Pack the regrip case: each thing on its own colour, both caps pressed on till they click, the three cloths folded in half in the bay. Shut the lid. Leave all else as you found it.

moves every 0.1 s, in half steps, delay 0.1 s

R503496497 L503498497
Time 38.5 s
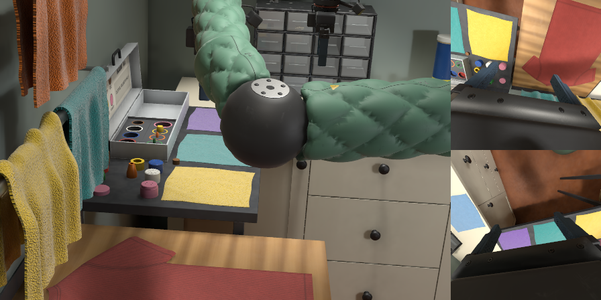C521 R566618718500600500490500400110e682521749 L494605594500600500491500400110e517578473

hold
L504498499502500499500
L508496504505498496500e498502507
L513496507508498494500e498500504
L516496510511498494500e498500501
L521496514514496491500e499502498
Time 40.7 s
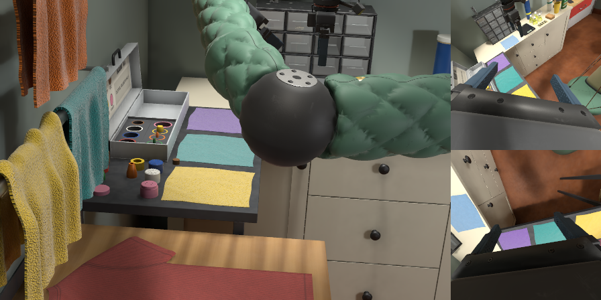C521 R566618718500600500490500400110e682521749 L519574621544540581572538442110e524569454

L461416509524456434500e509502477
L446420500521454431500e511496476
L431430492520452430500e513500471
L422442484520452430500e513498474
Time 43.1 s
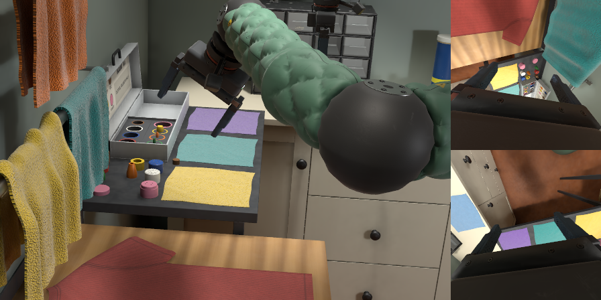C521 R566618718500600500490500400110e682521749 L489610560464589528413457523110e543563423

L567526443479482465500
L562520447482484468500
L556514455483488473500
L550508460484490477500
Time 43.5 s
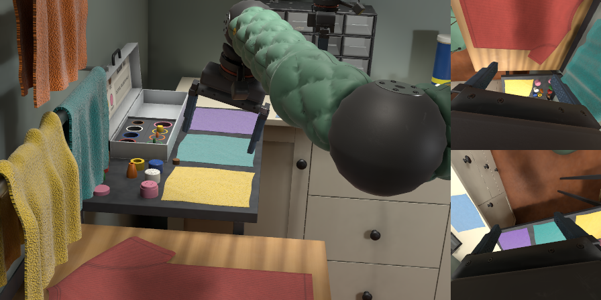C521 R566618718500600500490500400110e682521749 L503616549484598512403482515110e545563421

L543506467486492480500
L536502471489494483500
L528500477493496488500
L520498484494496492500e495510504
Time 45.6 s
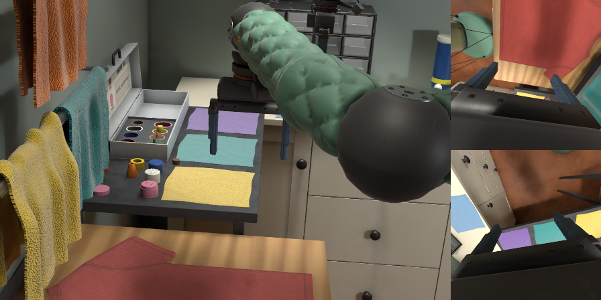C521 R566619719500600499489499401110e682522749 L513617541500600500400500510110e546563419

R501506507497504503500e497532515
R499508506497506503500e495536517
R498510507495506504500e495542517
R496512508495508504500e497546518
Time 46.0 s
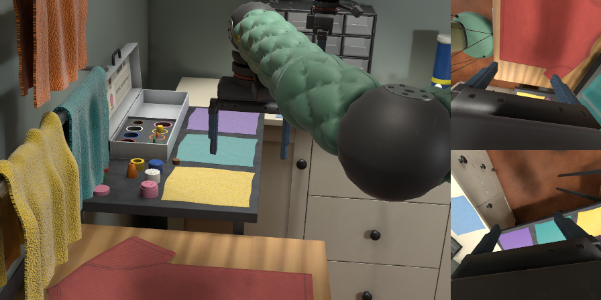C521 R565621720498600497486496401110e684527751 L513617541500600500400500510110e546563419

R495514509495508504500e498550520
R495516509495508504500e495552519
R492518509495508504500e494556521
R491518508494508502500e491558520
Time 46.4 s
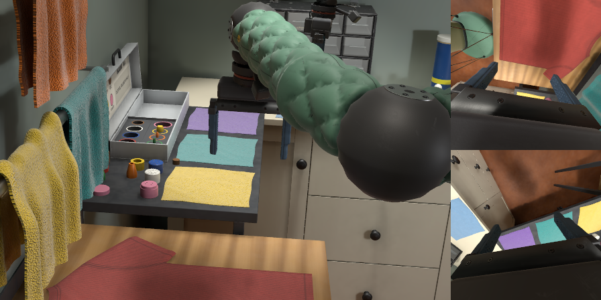C521 R564625723495600492479491402110e686536754 L513617541500600500400500510110e546563419

R488522504493508504500e491560520
R485524504493508504500e488564520
R483526501493508504500e486568521
R482526500493506504500e482568520
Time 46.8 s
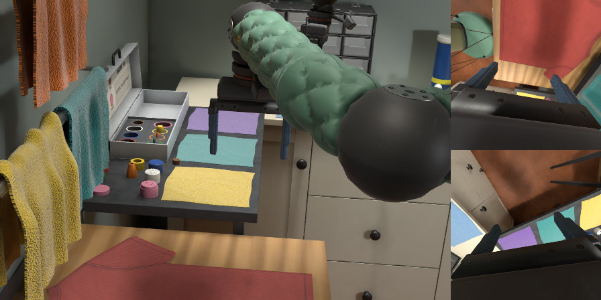C521 R561630725492599488475486404110e685544757 L513617541500600500400500510110e546563419

R479526499493506504500e478566518
R473530496493506504500e471572518
R471530493493508504500e467568517
R468530490493506504500e463564515
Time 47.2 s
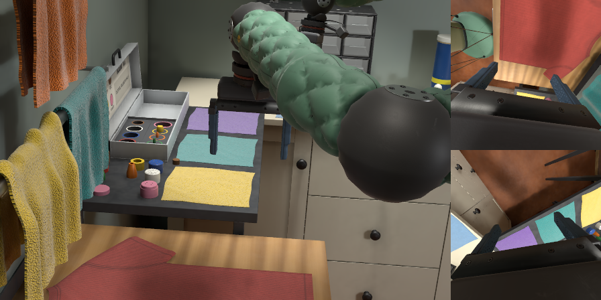C521 R556636725490598483471480406110e683556760 L513617541500600500400500510110e546563419

R466530487494506502500e460568514
R463528483494504502500e453566512
R461526480494504502500e453560512
R458526477493504501500e446558510
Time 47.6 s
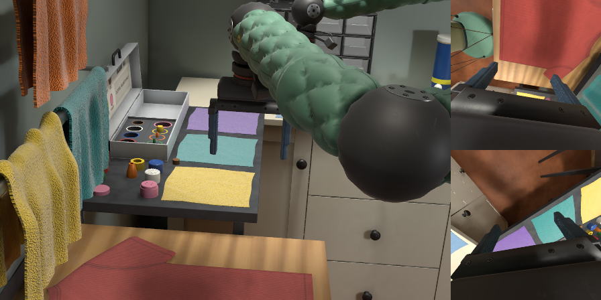C521 R548643722487597478467475409110e677567762 L513617541500600500400500510110e546563419

R453524474e439554508
R453526474496502501500
R453520471
R449516469e433542503 Le495502509
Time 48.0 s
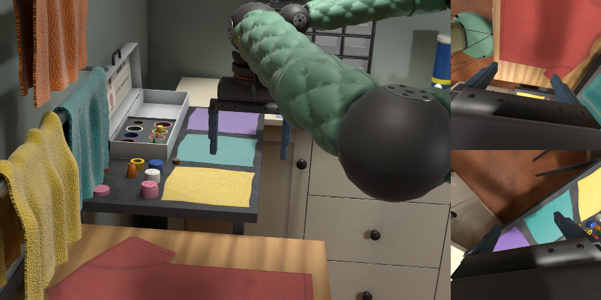C521 R539649718487596474465471411110e667577763 L513617541500600500400500510110e546563419

R448514468498500501500e427536503
R444512466e422530499
R440512461e415528497
R445506465502500499500e421522495
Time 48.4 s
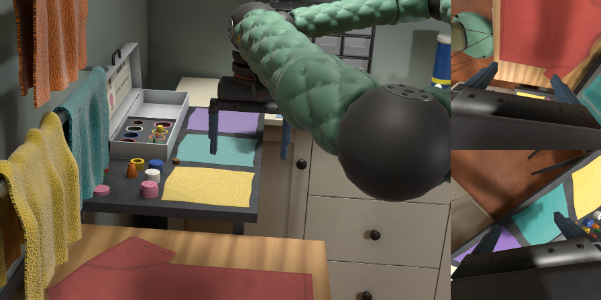C521 R526654710486595473465470411110e652584763 L513617541500600500400500510110e546563419

R449504466503500500500e425510494
R448502468504498502500e420506490
R447496466504498502500e421504489
R446496459507496502500e417498487
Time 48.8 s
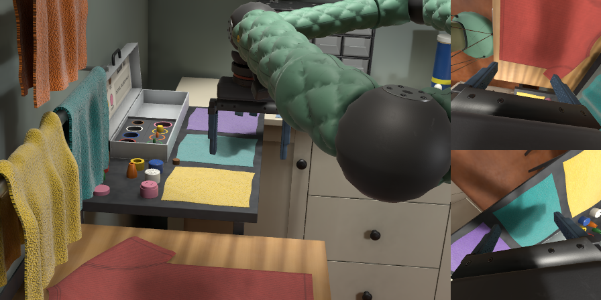C521 R515655704487596475466471410110e638585762 L513617541500600500400500510110e546563419

R445494449508492504500e415496484
R443492446509490505500e410490481
R446490446509490505500e413488478
R449486454511490507500e421480479
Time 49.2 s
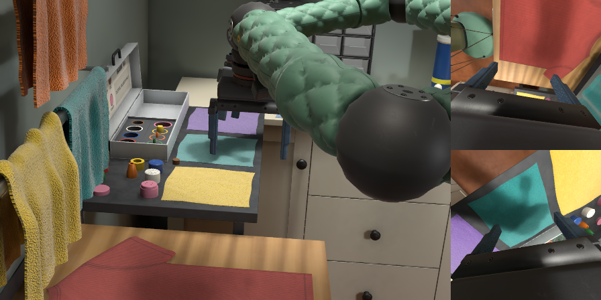C521 R503655694486597479472476407110e623583758 L513617541500600500400500510110e546563419

R453484455511490507500e421474476
R455484457511492507500e424476477
R457480457512492506500e429472473
R461482465512492506500e432470473
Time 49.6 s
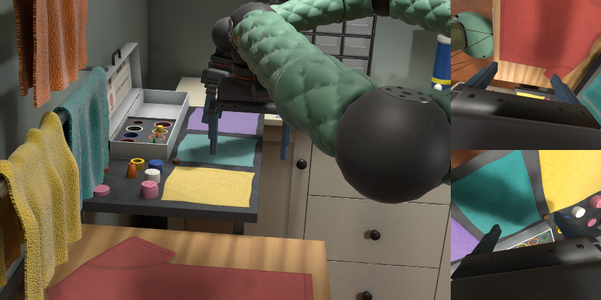C521 R494652686483597485478481404110e613578755 L513617541500600500400500510110e546563419

R463480468511492504500e436468472
R467480472509494505500e442470473
R471480474509494505500e449476475
R472476479509494505500e450468474
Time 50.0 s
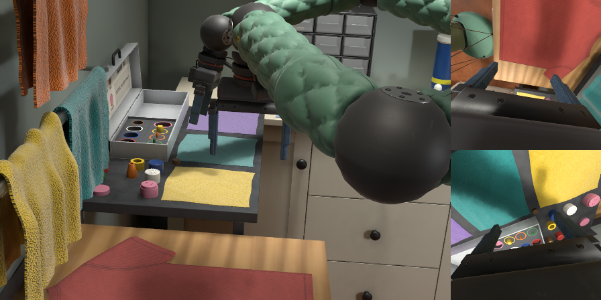C521 R486650679480598491484488402110e603572751 L513618541500600500400500510110e546564419

R476480481509496505500e453472474
R478482482509496505500e456474474
R480482485508496504500e460476476
R483482488508496504500e464480478
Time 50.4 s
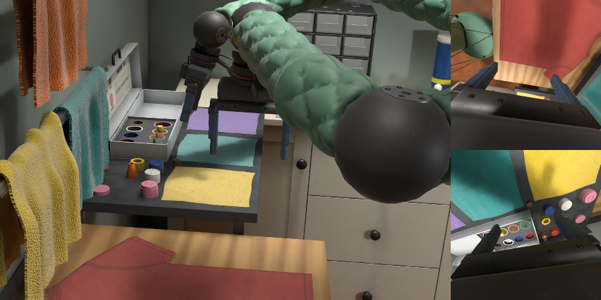C521 R480646675477597497488494401110e596565747 L513617541500600500400500510110e546563419

R487484490507498502500e468482480
R490486490505498503500e472484482
R494490492504498502500
R495490494504498502500
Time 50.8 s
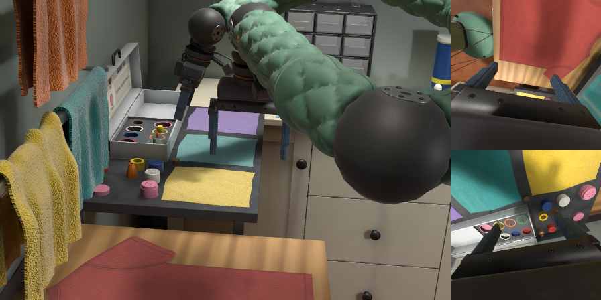C521 R477643674475597501490498401110e592561744 L513617541500600500400500510110e546563419

R497492497
hold
hold
hold
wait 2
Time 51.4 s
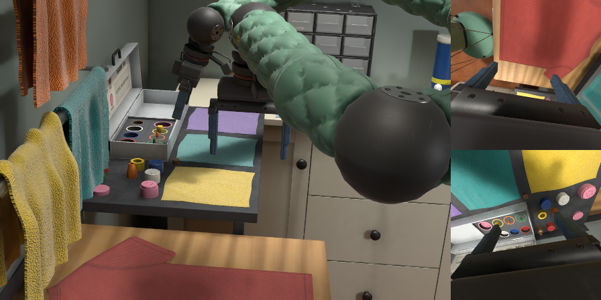C521 R476642673474597502491500400110e591560743 L513617541500600500400500510110e546563419

R505494496
R505492496
hold
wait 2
R490514475500500500460
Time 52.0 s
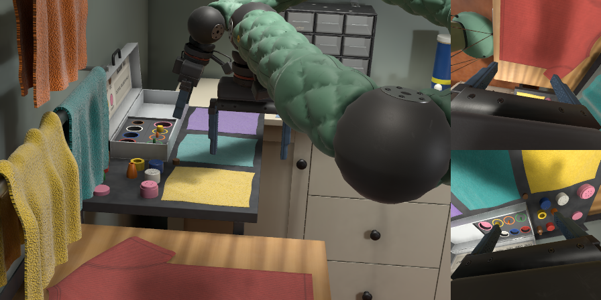C521 R476642673474597502491500400110e591559743 L513617541500600500400500510110e546563419

R477530449500500500460e440508464
R471540433500500500460e425508453
R471538436501500502460
R474540436500500500476
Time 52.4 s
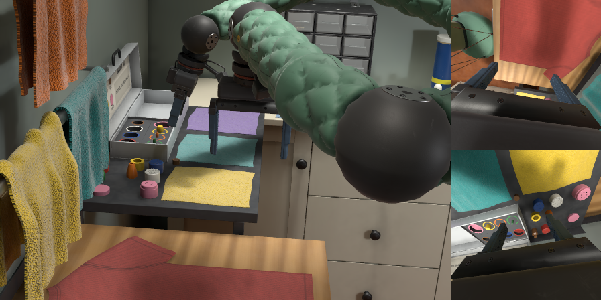C521 R472648663475597502491500400060e580561736 L513617541500600500400500510110e546563419

R475536441
R475536441e431520448
R474536443e438518450
R481536454
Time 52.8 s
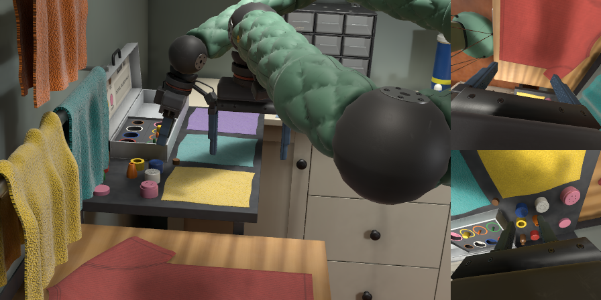C521 R466656652475597502490500400047e572563730 L513617541500600500400500510110e546563419

R488536466
R490530475
R492530481
R496520488
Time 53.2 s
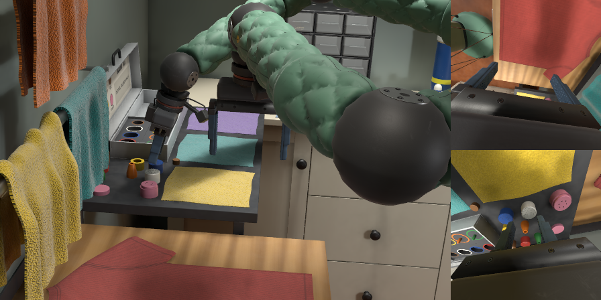C521 R463664644475597502490500400047e565566724 L513617541500600500400500510110e546563419

R499504496
hold
hold
R503496500
hold
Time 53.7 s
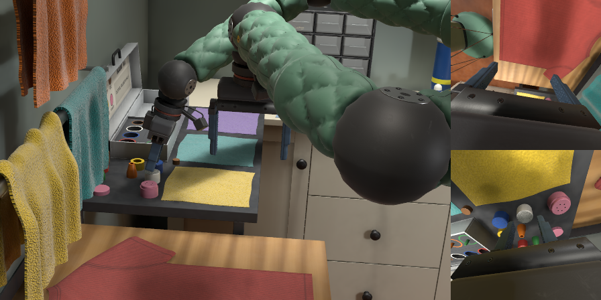C521 R462667642475597502490500400047e563568722 L513617541500600500400500510110e546563419

R501496502
hold
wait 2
R503508500
R503522500e487512487
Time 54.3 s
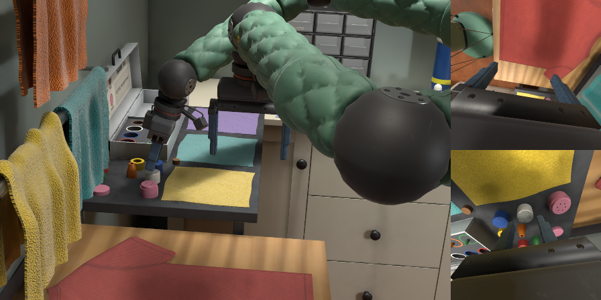C521 R462667643475597502490500400047e563568723 L513617541500600500400500510110e546563419

R503528500e482520484
R503524500e483522485
R502514499
R503506500
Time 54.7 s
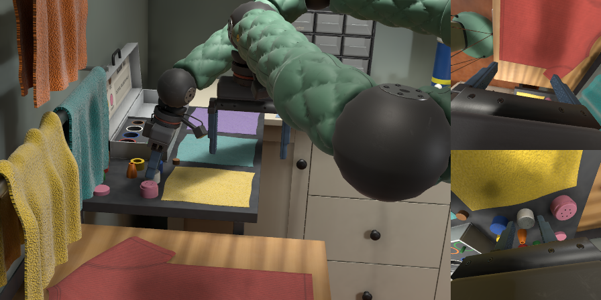C521 R462672643475597502490500400047e562570722 L513617541500600500400500510110e546562419

hold
R503496500501500502497
hold
R502496499500500500497
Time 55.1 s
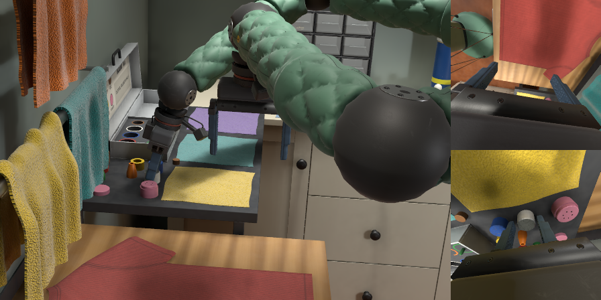C521 R462673643474597503491500400044e562570722 L513617541500600500400500510110e546562419

R502496499500500500497
R503498500500500500497
R503498500500500500497
R503496500500500500497
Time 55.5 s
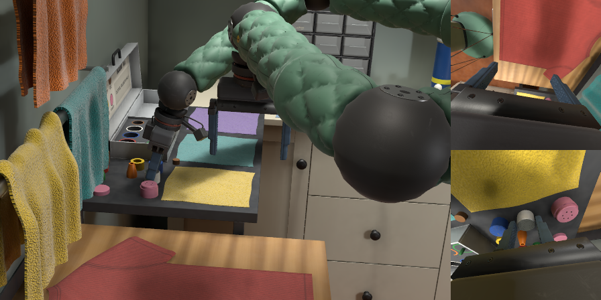C521 R462673643474597503491500400038e562570722 L513617541500600500400500510110e546562419

R502496499500500500497
R503496500500500500497
R503498500500500500497
hold
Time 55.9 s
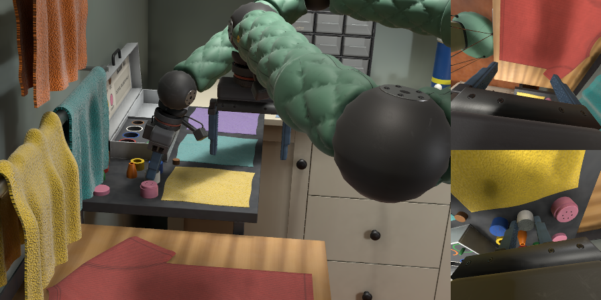C521 R462673643474597503491500400034e562570722 L513617541500600500400500510110e546562419

R502498499500500500497
R502496499500500500497
R502496499500500500497
R501498502500500500497
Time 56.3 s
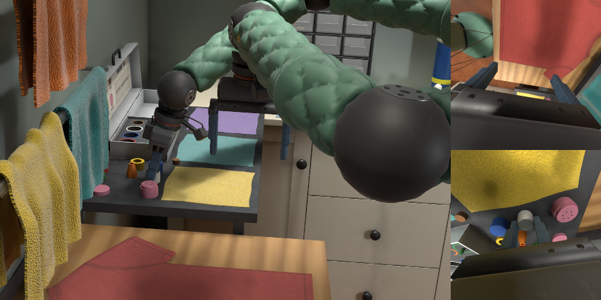C521 R462673643475597503491500400032e562571722 L513617541500600500400500510110e546562419

R503498500500500500497
R503496500500500500497
R503496500500500500497
R503496500500500500497
R502494499
R502476499498500501497
R503454500
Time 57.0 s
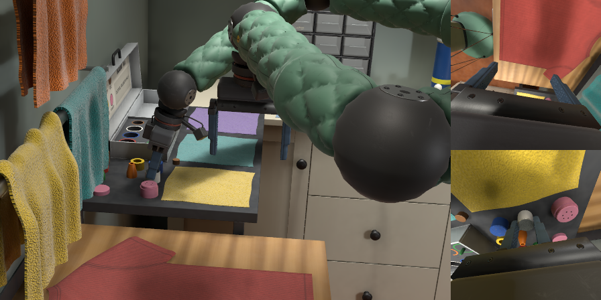C521 R462673643475597503491500400031e562571722 L513617541500600500400500510110e546562419

R501440502
R501442504e495482494
R495454525e503482500
R489468547
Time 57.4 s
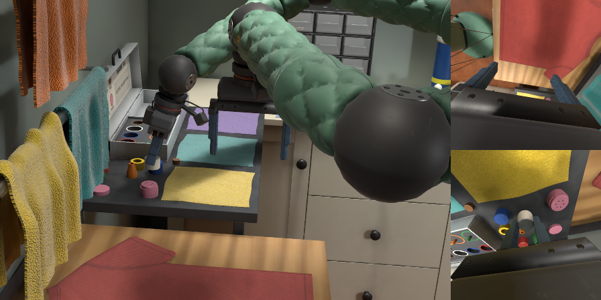C521 R462661644474597502491499400031e565565724 L513617541500600500400500510110e546562419

R485474561
R483472568
R480482580
R478492593e513508513
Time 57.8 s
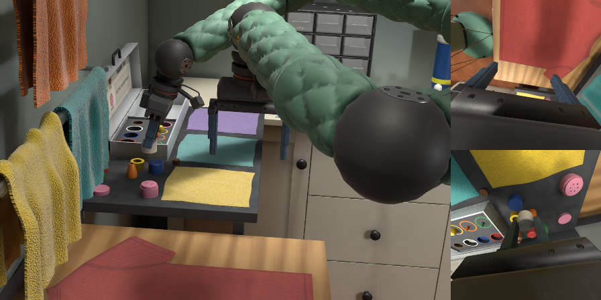C521 R458656656474597502491499400031e570565729 L513617541500600500400500510110e546563419

R477498601
R476496600503500500500
R476498600
R474498601e503516503
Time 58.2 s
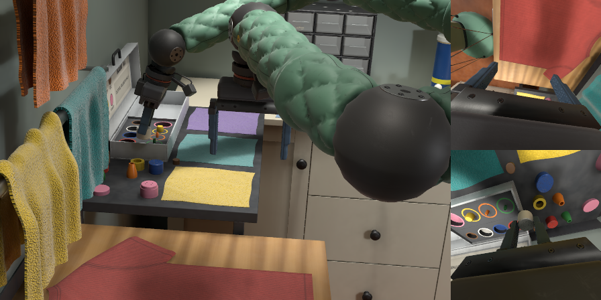C521 R453656675475597502491500400031e574566732 L513617541500600500400500510110e546563419

R474496601e497516500
R476494594e496518498
R482502579e489516493
R487508557
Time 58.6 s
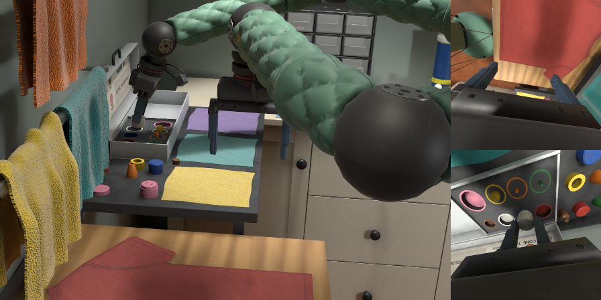C521 R447656696475597503491500400031e577568735 L513617541500600500400500510110e546562419

R489512543
R490514539
R495514525
R499512508
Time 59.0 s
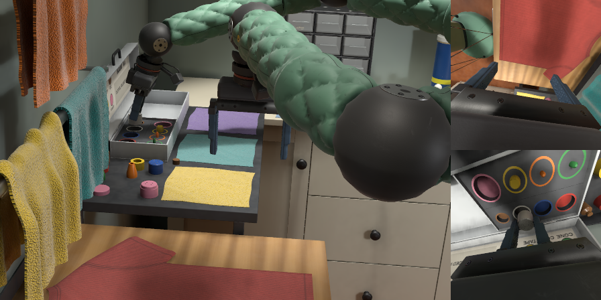C521 R444660707475597503490500400031e577571735 L513617541500600500400500510110e546563419

R502506499
R503500497
hold
hold
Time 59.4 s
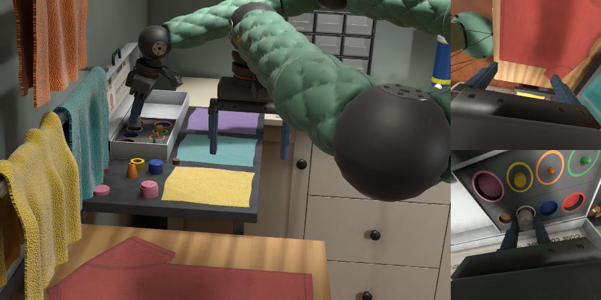C521 R444662708474597503490500400031e577572735 L513617541500600500400500510110e546563419

hold
hold
R502496496
hold
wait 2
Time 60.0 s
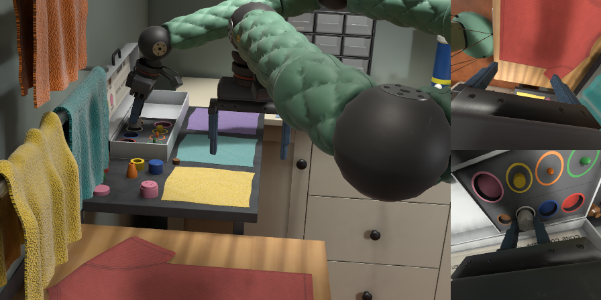C521 R444662708474597503490500400031e577572735 L513617541500600500400500510110e546563419

R499496496
R499500493
R501504494
R503508497
R502510499
